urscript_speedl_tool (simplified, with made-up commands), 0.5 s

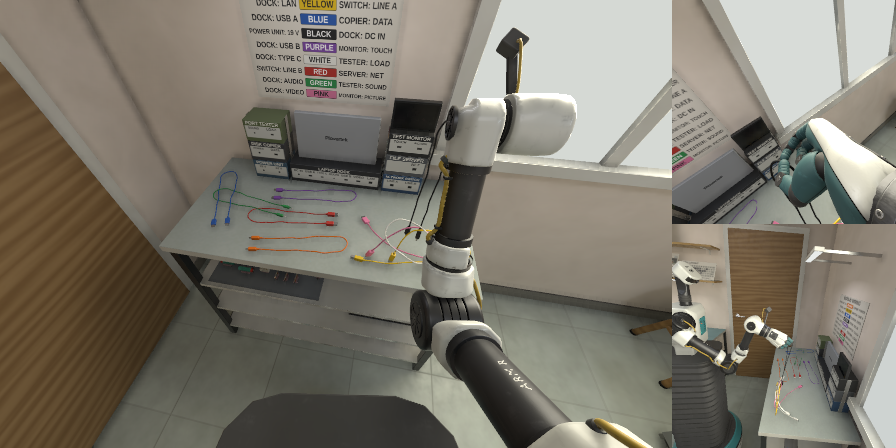R 245 252 519, -44 54 72, 86 1 52, 0, tips 17 40 107, 19 51 109, 7 45 63, -10 43 56, -22 42 51. Base. Head 1 46. Camera 1499, 0 73 68, 100 0 0

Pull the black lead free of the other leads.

speedl(in_tool([-0.057, -0.051, -0.026, 0.00, 0.00, 0.00]), a=5)
rq_move(255)
set_thumb([0.000, 0.000, 0.000])
set_index([0.000, 0.000, 0.000])
set_middle([0.000, 0.000, 0.000])
set_ring([0.000, 0.000, 0.000])
set_little([0.000, 0.000, 0.000])
set_base([0.000, 0.000, 0.000])
set_head([0.00, 0.00])
